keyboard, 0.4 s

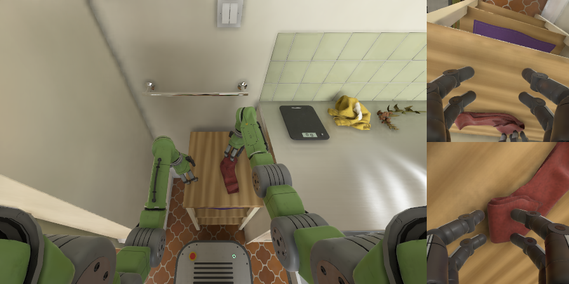R 105 732 463, -15 97 -17, -64 -23 -73, 32, tips 18 -24 147, 18 24 146, -18 24 147, -18 -24 147. L -108 722 357, 30 95 7, -24 0 97, 60, tips 18 38 147, 18 -38 146, -18 -38 147, -18 38 147. Base. Head 0 53. Camera 846, 0 80 60, 100 0 0

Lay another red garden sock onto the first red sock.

R> a1 f15 s2 k1 j1 x6 thumb 0 3 -1 index 0 -3 0 middle 0 -2 0 ring 0 3 -1 L> x1
